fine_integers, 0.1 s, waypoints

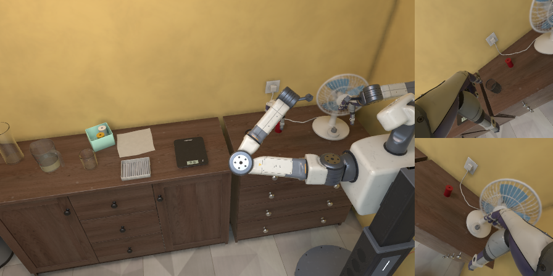R 448 -54 282, 0 0 -100, 100 0 0, 96, tips 15 -12 123, 21 106 124, 4 106 125, -13 107 122, -28 104 102. L 418 314 342, 0 0 -100, -100 0 0, 72, tips 15 12 123, 16 -105 124, 6 -44 79, -10 -40 69, -22 -39 66. Base. Camera -717 820 1343, 73 -11 -68, -17 -98 -2
44799,-5384,28233,-22207,-22209,2,9600,1492,-1200,12307,2112,10562,12425,393,10631,12533,-1256,10666,12164,-2815,10434,10224,41817,31421,34199,22217,-22211,12,7161,1516,1220,12302,1569,-10489,12404,611,-4393,7864,-1015,-3990,6929,-2187,-3892,6599,0,0,0

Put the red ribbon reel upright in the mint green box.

44803,-5377,28232,-22206,-22206,-1,9600,1492,-1200,12307,2112,10562,12425,393,10631,12533,-1256,10666,12164,-2815,10434,10224,42714,30754,34199,22205,-22220,15,6165,1516,23,12401,1562,-9435,12487,664,-4320,7499,-1015,-3990,6629,-2087,-3892,5999,0,0,0
